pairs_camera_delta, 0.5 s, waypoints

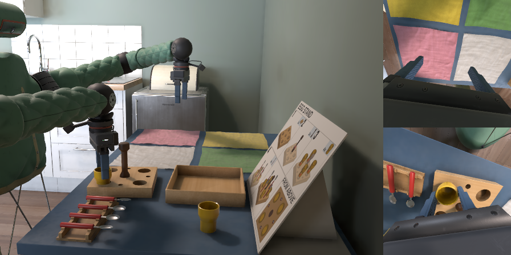R -253 126 1044, -1 98 22, -43 -20 88, 49. L -44 -124 1557, -2 98 22, -21 21 -95, 110. Base. Camera 419, 2 -98 -22

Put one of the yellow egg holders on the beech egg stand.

R: position x=+0 y=+0 z=+0 grip=+15 | L: position x=+0 y=+0 z=+0 rotation rx=+0.1 ry=+0.0 rz=+0.0 | base forward=+0 left=+0 turn_left=+0.0
